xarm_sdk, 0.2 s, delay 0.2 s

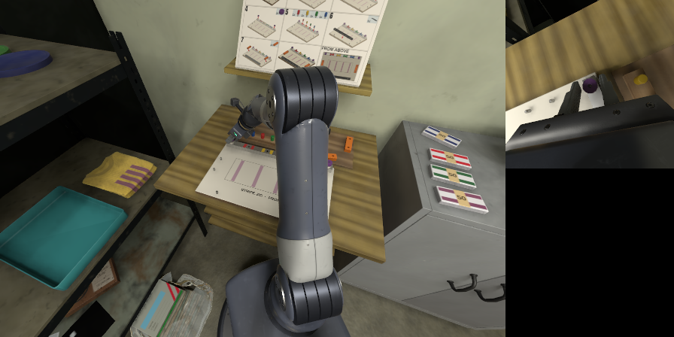R 647 39 65, 44 40 -80, 71 -71 3, 35. Base. Camera 16 131 601, 63 -18 -76, -28 -96 0
arm.set_servo_cartesian([646.9, 38.5, 64.8, 177.9, -36.4, 46.4])
arm.set_gripper_position(267)
base.move(0.0, 0.0, 0.0)

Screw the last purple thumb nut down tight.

arm.set_servo_cartesian([647.2, 38.0, 62.6, 177.1, -22.2, 55.1])
